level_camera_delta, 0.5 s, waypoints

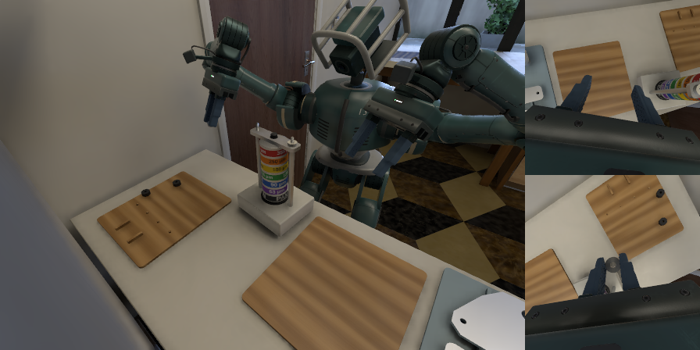R -148 261 613, -36 90 -22, -53 0 85, 22. L 178 252 384, -53 81 -23, -40 0 92, 63. Base. Camera 573, -3 59 81, 100 4 0

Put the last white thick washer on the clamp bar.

R618497530500500499495 L500500500
